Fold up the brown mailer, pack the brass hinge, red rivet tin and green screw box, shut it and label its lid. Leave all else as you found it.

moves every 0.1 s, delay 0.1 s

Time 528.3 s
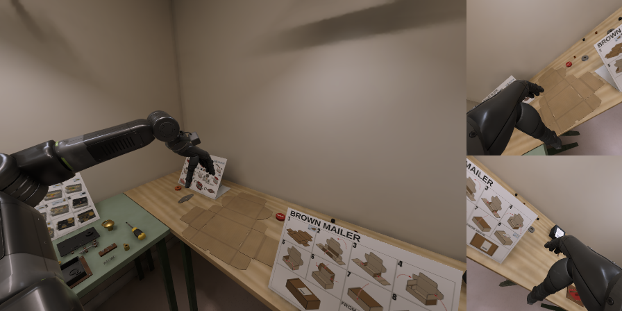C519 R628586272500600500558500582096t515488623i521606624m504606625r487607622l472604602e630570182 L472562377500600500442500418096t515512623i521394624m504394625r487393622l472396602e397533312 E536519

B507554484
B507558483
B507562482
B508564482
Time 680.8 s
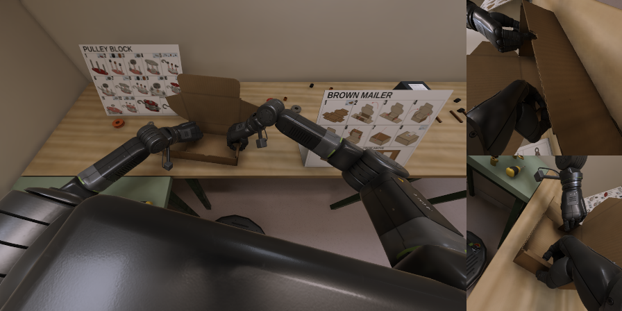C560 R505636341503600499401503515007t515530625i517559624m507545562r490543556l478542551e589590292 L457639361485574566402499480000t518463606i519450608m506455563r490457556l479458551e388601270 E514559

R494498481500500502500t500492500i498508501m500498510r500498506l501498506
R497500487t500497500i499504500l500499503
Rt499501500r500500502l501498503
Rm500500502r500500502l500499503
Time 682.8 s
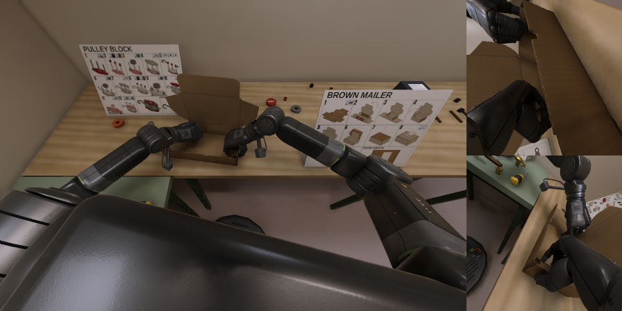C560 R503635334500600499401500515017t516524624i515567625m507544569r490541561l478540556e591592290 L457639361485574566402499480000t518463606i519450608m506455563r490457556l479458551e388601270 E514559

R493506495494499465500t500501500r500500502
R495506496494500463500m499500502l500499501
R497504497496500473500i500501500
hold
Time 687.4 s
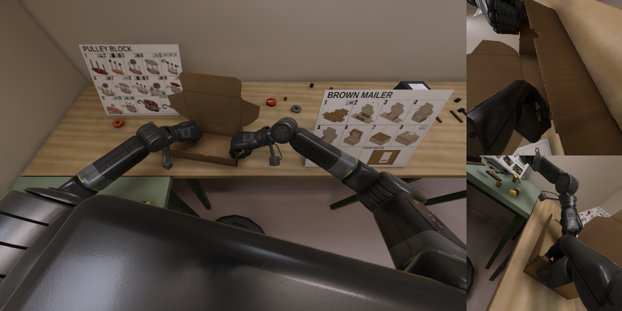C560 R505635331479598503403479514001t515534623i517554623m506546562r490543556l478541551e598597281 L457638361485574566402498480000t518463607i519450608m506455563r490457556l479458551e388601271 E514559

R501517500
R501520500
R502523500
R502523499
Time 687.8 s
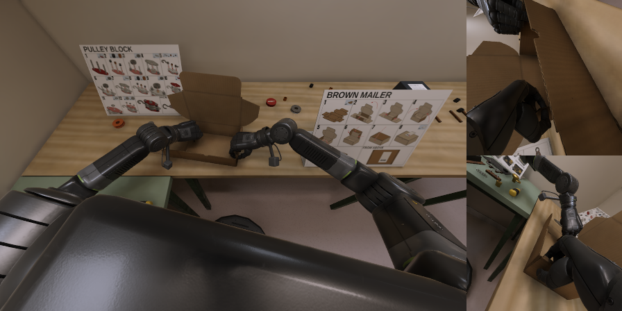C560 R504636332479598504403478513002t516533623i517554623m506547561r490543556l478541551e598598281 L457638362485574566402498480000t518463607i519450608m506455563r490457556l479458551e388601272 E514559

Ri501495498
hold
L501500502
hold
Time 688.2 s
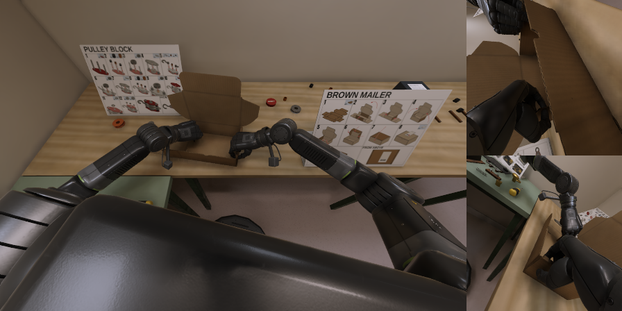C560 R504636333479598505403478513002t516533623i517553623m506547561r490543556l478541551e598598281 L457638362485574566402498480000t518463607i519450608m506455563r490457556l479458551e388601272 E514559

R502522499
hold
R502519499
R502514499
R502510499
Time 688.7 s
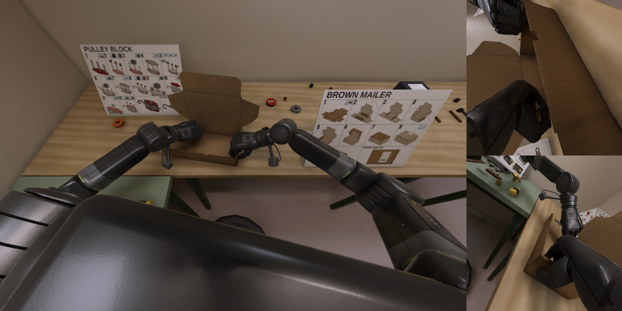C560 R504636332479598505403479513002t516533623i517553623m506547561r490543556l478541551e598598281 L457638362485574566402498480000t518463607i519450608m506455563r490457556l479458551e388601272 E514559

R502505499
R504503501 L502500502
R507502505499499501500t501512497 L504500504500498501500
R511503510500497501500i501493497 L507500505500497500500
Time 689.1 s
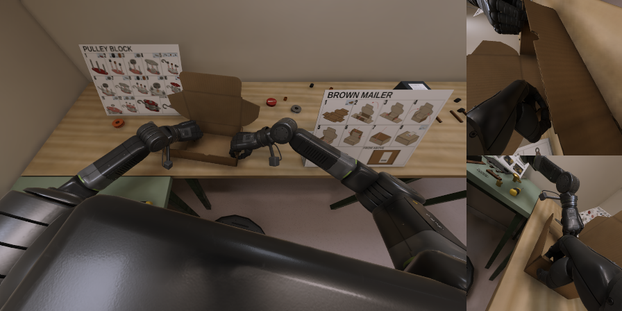C560 R505636332480598503403479513001t515534623i517555623m506546562r490543556l478541551e598598281 L457638362485574566402498480000t518463607i519450608m506455563r490457556l479458551e388601271 E514559

R514503513500496501500i501491497 L509500506500496500500
R516503515499496500500 L510500507500495500500
R517503516499496500500 L511500507500495501500
R516503515499496500500i502489496 L510500507500496501500
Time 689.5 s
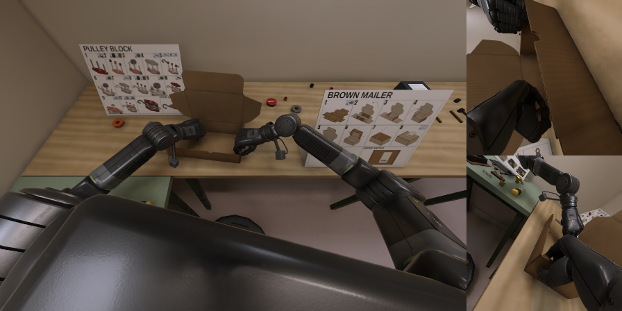C560 R509636336479598502403479508000t516536623i516556624m506546562r490543556l478541551e598597282 L460638364481574565403498474000t518463607i519450608m506455563r490457556l479458551e393606272 E514559

R514503513500496500500 L509500506500497500500
R511503510 L507500504500497500500
hold
Lt503477482l500500499
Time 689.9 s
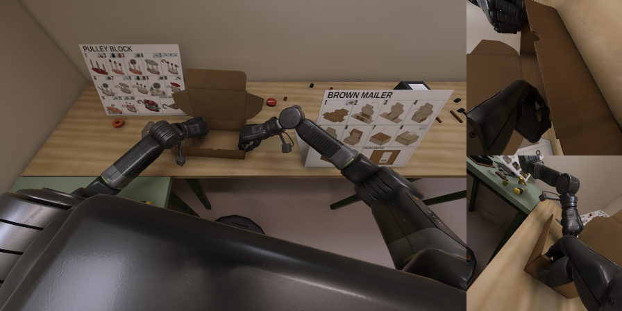C560 R513636341479598501402479504000t516536623i517556624m506546562r490543556l478541551e597595283 L463638366478574564405498469000t518463607i519450608m506455563r490457556l479458551e398610274 E514559

hold
hold
R501499500500500500500
hold
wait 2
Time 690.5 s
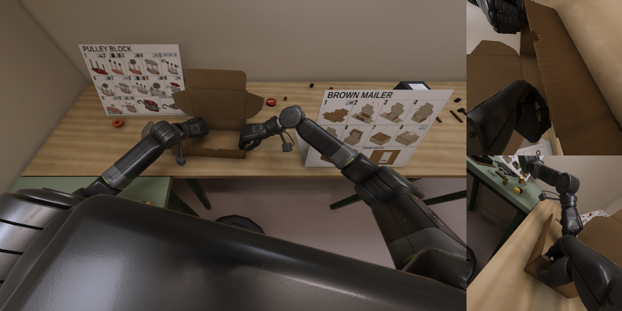C560 R514636341479598501402479503000t516535623i517556624m506546562r490543556l478541551e597595283 L463638366478574564405498469000t518463606i519450608m506455563r490457556l478458550e398610274 E514559

hold
Rt500508498i501492497 Lt502482489i504516488
Rt500502499i500498499 L501499500t500495497i501505497
R500498499t500499500i500501500 L501498500t500501500i500499500
R500493500t500499500i500501500 L501497500t500502500
R500479500t500498500i500502500 L501497500t500502500i499498501
R497465502500500499500i500502500 L501494500t500502500i499498501
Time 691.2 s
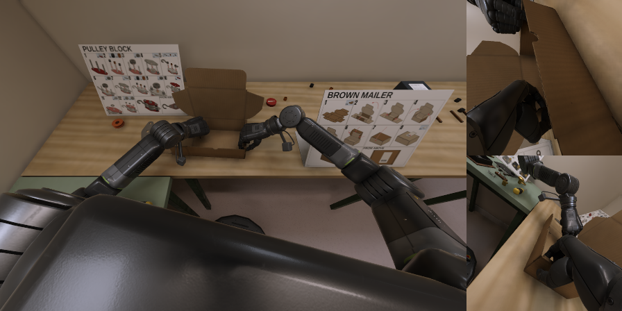C560 R513634341479598501402479504003t515533624i517557624m506545562r490543556l478541551e597595283 L463638366478574564405498469000t518465607i519449609m506455563r490457556l478458550e398610274 E514559

R483464512500501494500t500494500i499507500m500500502r500499502l500499501 L501483500t500506501i499492500m500500502r500501502l500501501
R467474523499501489500t500488500i499514501m500499505r500498504l500499503 L500470499t500510500i499486499m500501505r500502504l500501503
R456492530499502486500t500482500i499518501m500498508r500497504 L498462498498497498500t499513500i498483498m500503506l501502506
R456509530499502486500t500482501i499519501m500499504r500499506l501499505 L496462494496494496500t497513501i498483499m500501508r500501506l500501504
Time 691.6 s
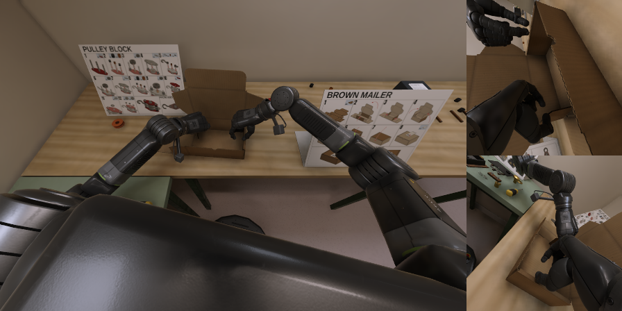C560 R505623347488599500401488505017t515525624i516568625m506545566r490541558l478540553e591587292 L463630366478574564405498469011t518473607i518438608m506456566r490459558l478459552e397609276 E514559

R470526520499501490500t500488500m500500506r500500504 L492471487493486491500t498511502i498487500m500500506
R486537509500501495500i500507500m500500505r500500503l500500503e472505505 L489484480491479486500t498505500i499493500m500499504r500501504l500500502
R498544501t500498500r500500502l500500502e487514496 L487494476489475484500t500500499m500499502r500500502
R501542499r500500502 L486499475488474483500m500500501r500500502e511517475
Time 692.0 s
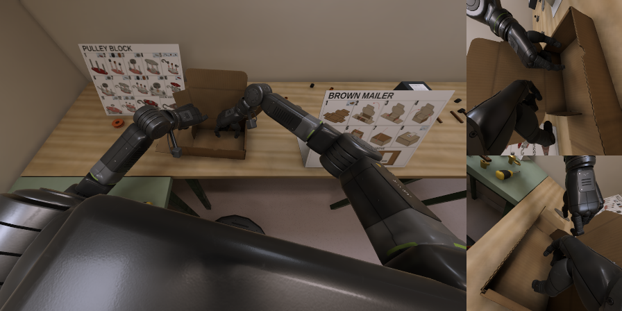C560 R495634354501600499400501507039t515510624i515583626m506544573r490540563l478540557e574584300 L460621360477583550414507449030t515485608i516423608m506457573r490460564l478460557e398608276 E514559

R501531499r500500502 L484502477488474483500t501499499l500500502
R500519499r500500502l501500501 L482504477487474483500
R500510499 L482503477487474484500r500500501
R501510499 L483504477488474484500l501501501
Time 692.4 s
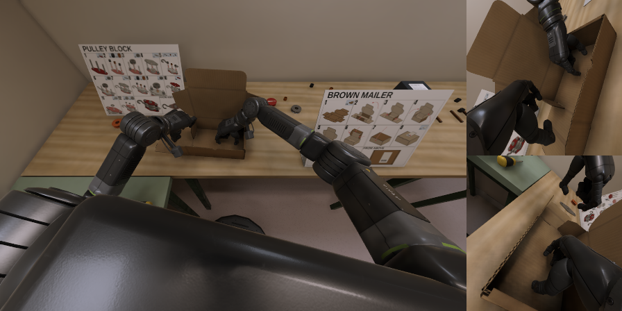C560 R495645355500600500400500507039t515509625i515582625m506544574r490540566l479540559e570589299 L452623349487596525444514418029t516483607i516423608m506457574r490460565l478460559e403616264 E514559

R502514499 L484509477488474484500
R503518499i499503500 L484516479489477485500
R503519499t500502500i499504500 L490530488492485490500
Rt500503500i499505500 L495538499
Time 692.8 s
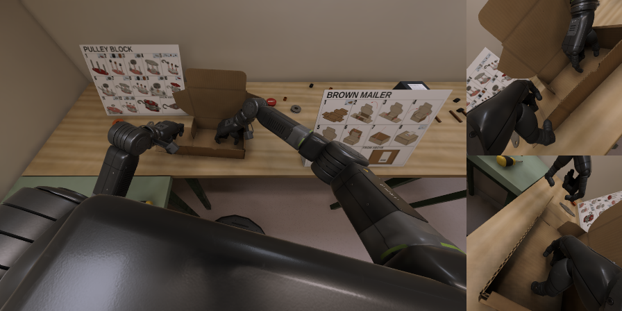C560 R494645356499600500400499507040t515507624i515580625m506544574r490540566l479540559e569589300 L447627341501599510473510404029t516483607i516423608m506457574r491460566l479461559e407619256 E514559

Rt500504500i499506500 L498529518499506499500
Rt500505501i499507501 L498512533500516500500e486492526
Rt500506501i499508501 L506501540500525500500e480487544
L517499535500532500500e483485548
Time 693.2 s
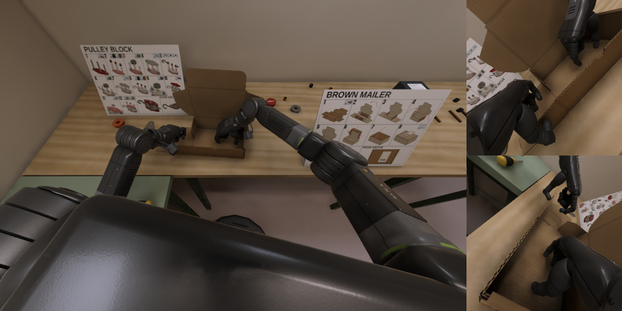C560 R494645356499600500400499506040t515507624i515581625m506544574r490540566l479540559e568589300 L446637348503600508462509408029t516484607i516423608m506457574r491460566l479461559e406619255 E514559

Rt500507500i499509500 L528499526500540500500e487483549
Ri499510500 L535499516500545500500e493484548
Rt500507500i499510500 L538499504500550500500e500486545
Rt500507500i499510500 L539499493500552499500t499499500e508489543
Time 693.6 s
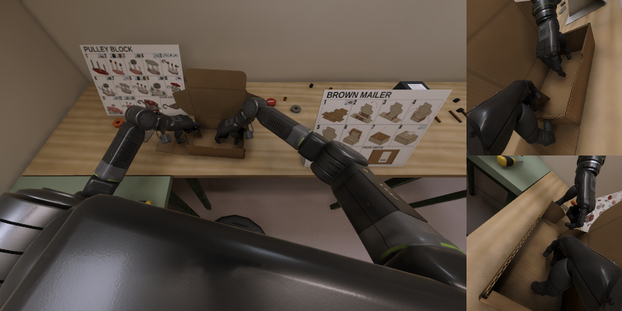C560 R494645356499600500400499506040t515508624i515581625m506544574r490540566l479540559e568589300 L457637357506600505419508442029t516484607i516423608m506457574r491460566l479461559e401613274 E514559

Rt500508500i499511500 L535499484500551499500e512492537
L531500479500545499500
Rt499508500i498511500 L524500477500529499500
Ri498512500 L517496480
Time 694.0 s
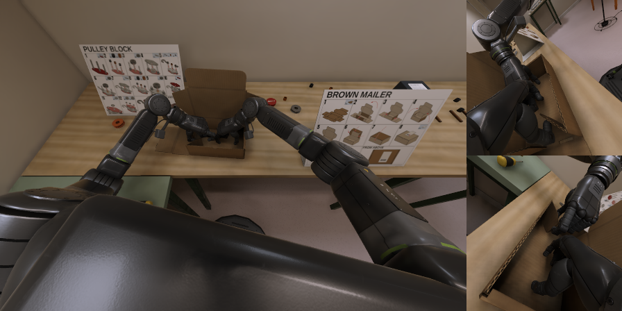C560 R494645356499600500400499506040t516509624i516582625m506544574r490540566l479540559e568589300 L470636349508600500400508504029t515484607i516423608m506457574r491460566l479461559e405609289 E514559

L507477488
L495458498t501499499
Rt499507501 L471459507499498499500
Ri498512499 L448475510499497499500t501500500
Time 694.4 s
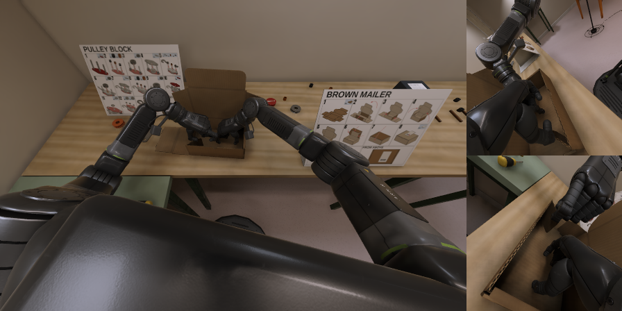C560 R494645356499600500400499506039t515510624i515583626m506544574r490540566l479540559e568589300 L471625345509600500401509508028t516483607i516423608m506457574r491460566l479461559e404608291 E514559

R501519499 L432490512499496499500t500501500
Rt499507500 L428496512499496499500e472483481
Rt500510500i501492501r500500499 L428500512499496499500
Rt501524497i503475499m500500497r500500497l500500498 L431502512500496499500
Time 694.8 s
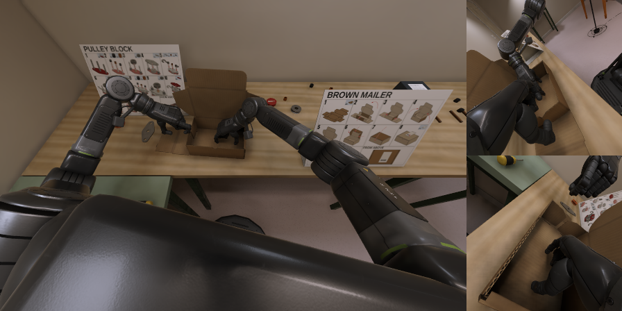C560 R494645356501600500400501507045t515508625i514591625m506544574r490540566l479540559e569589300 L442621349511599500401511502029t516483607i516423608m506457574r491460566l479461559e391599285 E514559

Rt502539492i504460494 L435515511500497500500
Rt503547487i505452489m500500497r500500497l500500497 L445531509500497500500
Rt503534490i505462489m500500497r500500497 L464551506499498500500
Rt498478505i500509502m500500502r500500502l500500502 L484559503
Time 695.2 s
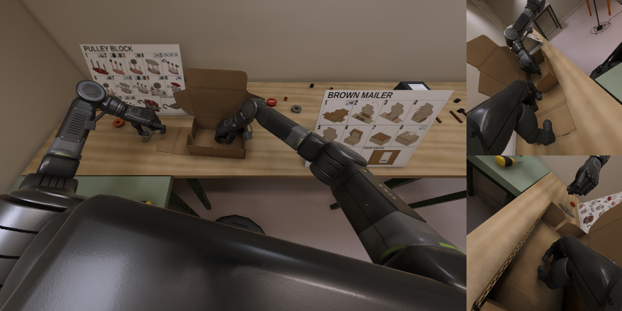C560 R493646355498600500400498506000t517546617i516559620m506544571r490540563l479540556e569589299 L421629352513599500401513498029t516483607i516423608m506457574r491460566l479461559e388596280 E514559

Rt497465508i498530506m500499503l500499503 L499542501
Rt497465507i498538506 L503517500
Rt498463505i499541503m500500502r500500502
Rt498465502i499539500l500500501
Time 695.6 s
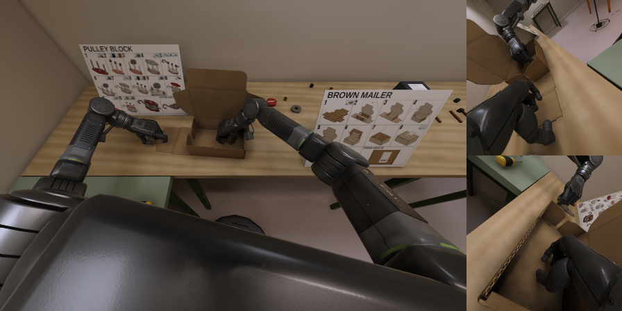C560 R494645356498600501400498507013t516528622i516569624m507543573r490540565l479539559e569590299 L419643352512599500401512498029t516483607i516423608m506457574r491460566l479461559e390600280 E514559

Rt498468500i499533497
Rt499471499i499503500
Rt502475498i500485502 L502500502
Rt503481498i500481502 L503499502
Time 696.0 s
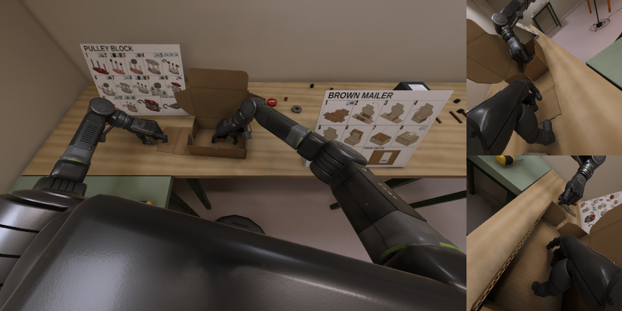C560 R494645355501600500400501506055t513503623i515602624m507543574r490540566l478539560e569589300 L419643352512599500401512498029t516483607i516423608m506457574r491460566l479461559e391600280 E514559

Rt503491499i500481502
Rt504497501i501480502 L502499502
Rt502502501i501479502
Rt502506501i502478501
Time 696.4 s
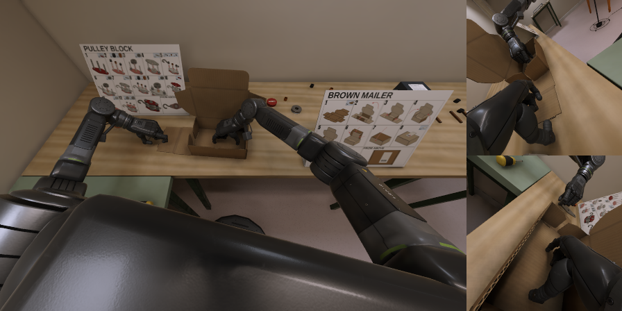C560 R493645355499600501400499506061t515493623i514595624m507543574r490540566l478539560e569589299 L419643352512599500401512498029t516483607i516423608m506457574r491460566l479461559e391600280 E514559

Rt502509500i502477500
Rt502512501i502476500 L502505502
R509519498t501513500i502476499 L504514505500502500500
R507520498t501514500i502477499 L505519506
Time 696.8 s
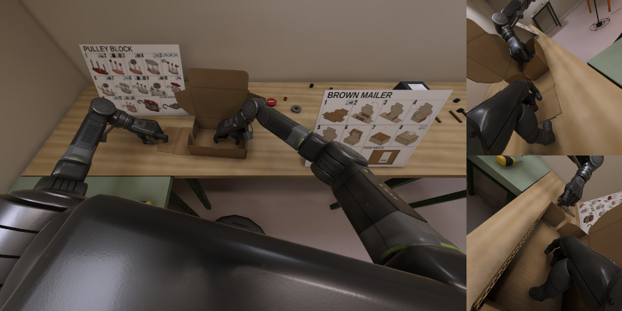C560 R494645355499600501400499506054t515497623i514589625m507543574r490540566l478539560e569589299 L419644352512599500401512498029t516483607i516423608m506457574r491460566l479461559e391600280 E514559

Rt501516500i502478499 L504516505
Rt501516500i502479499 L503509503
R507521498t500515500 L504504501
Rt500514500 L506502500
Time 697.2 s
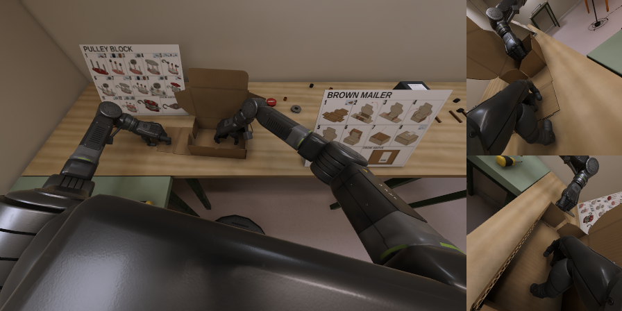C560 R493645356499600501400499506043t516504624i515580625m507543574r490540566l478539560e569589300 L420649354512599500401512500029t516483607i516423608m506457574r491460566l479461559e393602282 E514559

Rt500514500i502486499 L507502500
Rt500514500i502487499 L508502500
Rt500513500i502488500 L509502500
Rt500512500i502489500 L508502500
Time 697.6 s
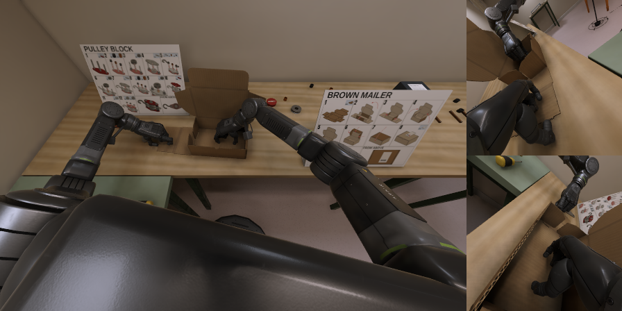C560 R493645356499600501400499507038t515509623i515579625m507543574r490540566l478539560e569589300 L422649354512599500401512500029t516483607i516423608m506457574r491460566l479461559e394602282 E514559

Rt500511500i502490500
Rt500510500i502491500
Ri502492500
Ri501493500
Ri501494500 Lt501498500
Rt499508500i501494500
Ri501495500
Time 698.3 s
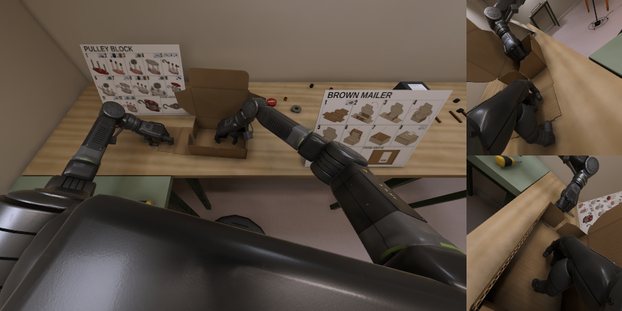C560 R494645356499600501400498507034t516513624i515580626m507543574r490540566l478539560e569589300 L423649354512599500401512500030t516485607i516423608m506457574r491460566l479461559e394602282 E514559

Rt499507501i501495500 Lt501497499
Rt498506501i501496500
Ri501496500
Rt498504500i501497500 Lt500497499
Lt500497499
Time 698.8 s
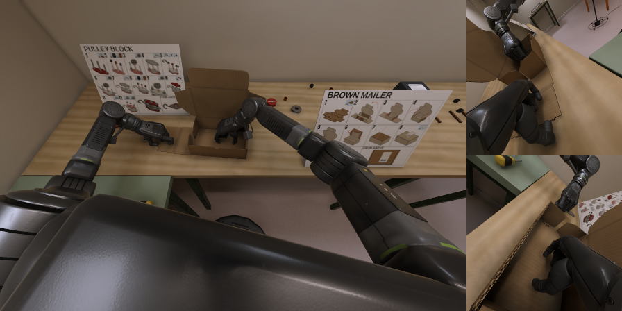C560 R494645356499600501400499507034t516513624i515581625m507543574r490540566l478539560e569589300 L423649354511599500401511500030t516484607i516423608m506457574r491460566l479461559e394602282 E514559

Rt499503500i501498500 Lt500496499
Rt499502501i501499501
hold
Rt498501501i500500501
Rt498500500
Rt498499500i500501500
Rt499498500 L505501500t501496498
Ri501502500 L505498500
Rt499497501i501503501 L504495500499500491500
Ri500504501 L504492500500500483500t501496498
Rt498496501 L504490499500500480500
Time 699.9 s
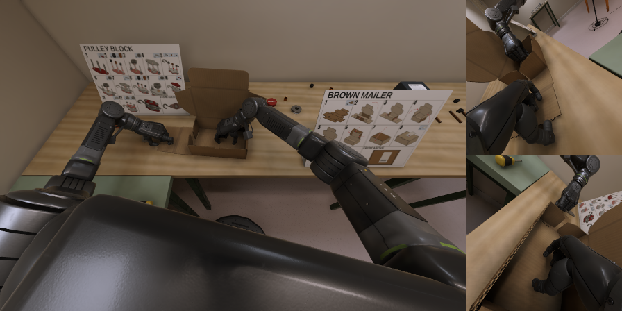C560 R494645356499600500400499507034t516513624i516581625m507543574r490540566l478539560e569589300 L423648353515599500401515500029t516484607i516423608m506457574r491460566l479461559e394602282 E514559

Ri500505500 L505490499500500483500
Rt499495500i500506500 L507489500499500489500
Ri500507500 L509489500
Rt499495500i500509500 L509487501
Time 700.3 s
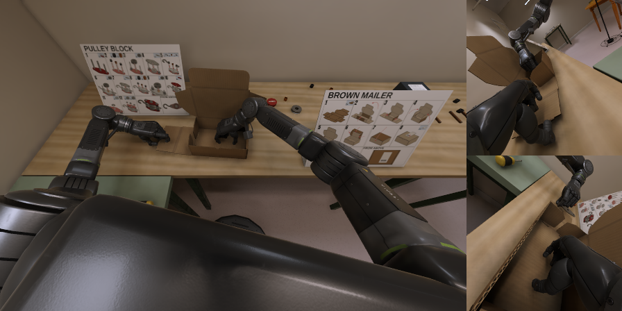C560 R494645356500600501400500507035t515512625i516579625m507543574r490540566l478539560e570589300 L423644353536593500407536500029t516484607i516423608m506457574r491460566l479461559e396604283 E514559

L509487500
Rt499494500i500510500 L508492500
Ri499511500
Rt499493500
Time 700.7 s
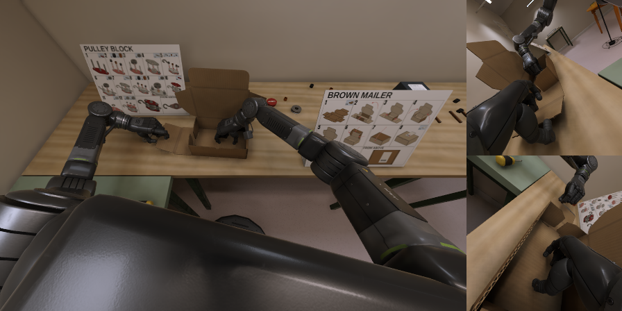C560 R494645356500600501400500507035t515512624i516580625m507543574r490540566l478539560e569589300 L424639353536593500407536499027t517482606i516423608m506457574r491460566l479461559e395603282 E514559

Rt499492501i499512500
Lt500499499
Rt499491501i499513500 L505499501t499499500
R507521498i499513500 L504494500500500502500
Rt499490500 L505486500500499503500t499500500
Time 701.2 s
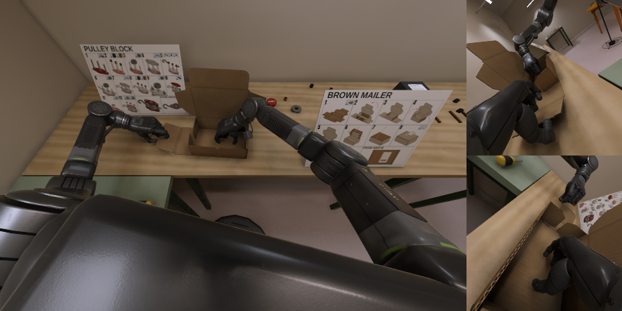C560 R494645356500600501400500507035t515512625i515582625m507543574r490540566l478539560e569589300 L424639353537593500407537499027t517482606i516423608m506457574r491460566l479461559e395603282 E514559

R507520498 L509477501499498502500
Rt500489500i500511499 L516470501499496502500
Rt500488500 L523465501500493504500t500501500
Ri500504499 L528466500500491506500
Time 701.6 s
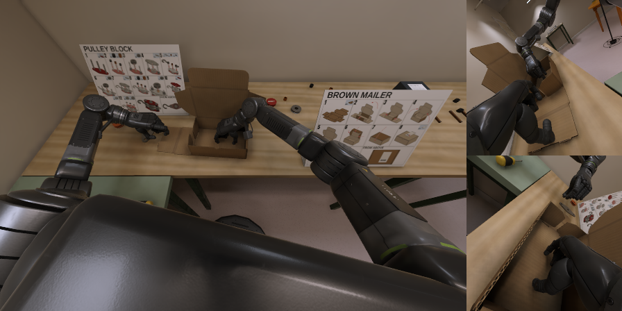C560 R494645356500600500400500507039t515513624i514589626m507543574r490540566l478539560e569589300 L427631353533594501406533497027t516482606i516423608m506457574r491460566l479461559e392602281 E514559

Rt500489500i500494500 L534468500499491507500
Rt500489500i500492501 L539472500498491508500
Ri501490501 L543477500498491508500
Ri501489501 L546483500498491508500
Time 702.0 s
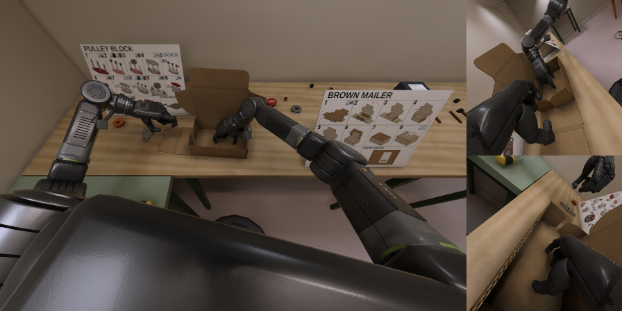C560 R493645356501600501400501507043t515510624i514592625m507543574r490540566l478539560e569589300 L439618352523597504404524485028t516483606i516423608m506457574r491460566l479461559e391600280 E514559

R510520498t501490499i501488500 L549490499498493509500
Rt502491499i501487500 L543495500498495507500
Ri501486500 L524498500
Rt503493500i502486500 L509499501500499501500
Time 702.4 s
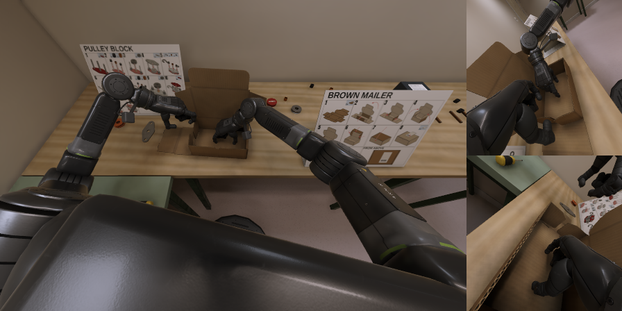C560 R493645355500600501400500506044t515508624i514590625m507543574r490540566l478539560e569589300 L457613352511599503404512475028t516483606i516423608m506457574r491460566l479461559e394599287 E514559

Rt503494501i502485501
Rt503495501i502485500
Rt502496501i502485500
Rt502497501i502485500
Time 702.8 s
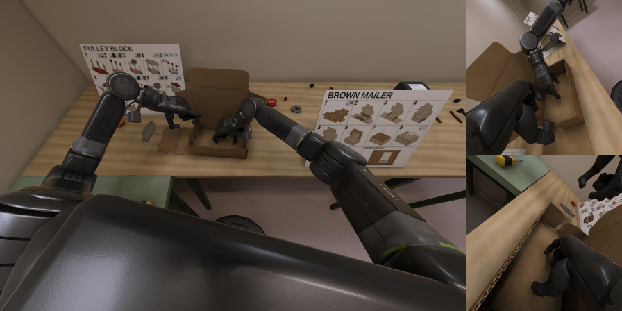C560 R493645356499600501400499506042t515508624i515586625m507543574r490540566l478539560e569589299 L458613351510599503404511474028t516483606i516423608m506457574r491460566l479461559e394599287 E514559

L502501501
Rt502497500i501487500 L502501501
Rt502498500
hold
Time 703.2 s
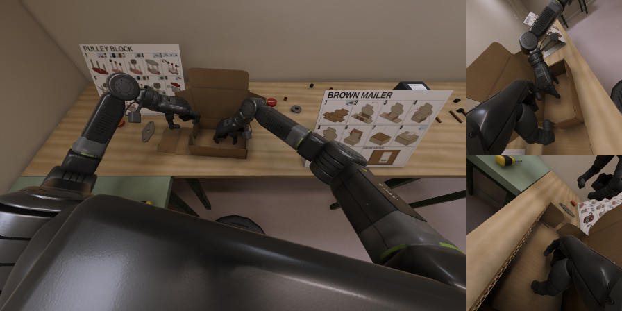C560 R493645356499600501400499506040t515509624i515584625m507543574r490540566l478539560e569589300 L458613351511599503404511474028t516483606i516423608m506457574r491460566l479461559e394600287 E514559

Ri502488500
Rt503499501
L499502502
Rt503500501 L480512503499504500500
R510521497 L457524504499509500500
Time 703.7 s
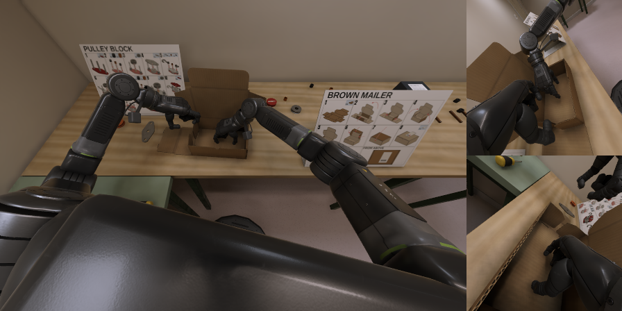C560 R493645356499600501400499506040t516509624i515584626m507543574r490540566l478539560e569589299 L458614351511599503404511474028t516483606i516423608m506457574r491460566l479461559e394600287 E514559

L442532504500512500500
L439534504500512499500
L441534505500511500500
R510522497i501488499 L446534505500511500500
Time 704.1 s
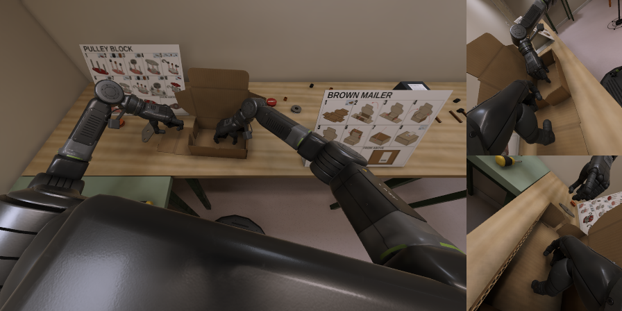C560 R493645356499600501400499506039t516509624i515583626m507543574r490540566l478539560e569589300 L435627352512599501401512489028t516483606i516423608m506457574r491460566l479461559e389597281 E514559

Rt502500500 L460535503500509501500
L477535502500505501500
Rt503501501 L491534502500503501500
Ri501490500 L498531502
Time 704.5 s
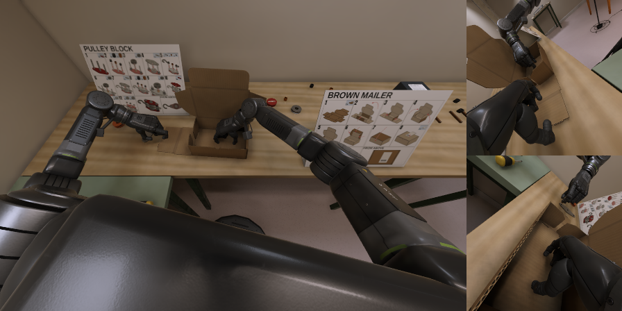C560 R493645356499600501400499506039t515509624i515583625m507543574r490540566l478539560e569589299 L420641353513599500401513499028t516483606i516423608m506457574r491460566l479461559e390598281 E514559

Rt503502501 L503524502
L506516501
L507509501
L507503501
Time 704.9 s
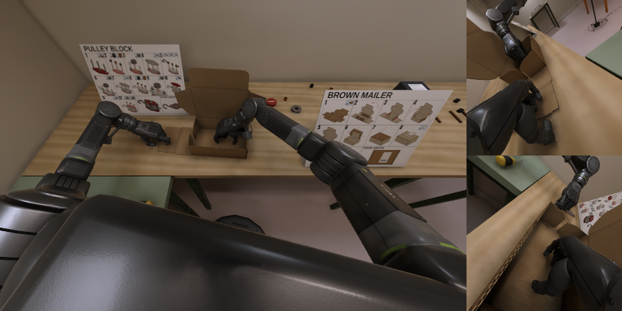C560 R493645356499600501400499506038t515510624i515583625m507543574r490540566l478539560e569589300 L420649353512599500401512500028t516483606i516423608m506457574r491460566l479461559e392600282 E514559

Ri501490500 L507503500
Ri501491500 L508503500t501501500
Rt503501501 L509503500
L509503500
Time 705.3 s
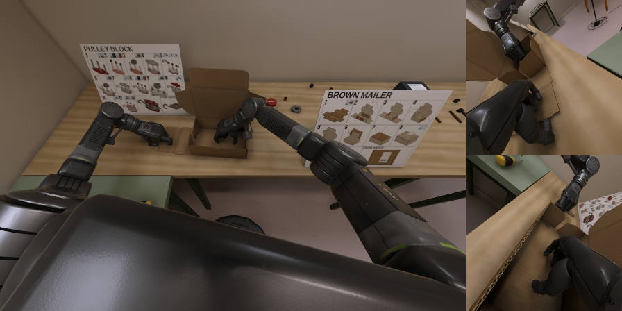C560 R493645356499600501400499506038t515510624i515583625m507543574r490540566l478539560e569589300 L422649353512599500401512500028t515483606i516423608m506457574r491460566l479461559e392601282 E514559

L507503500t501501500
L506503500t501500500
Ri501492500
Lt501499500
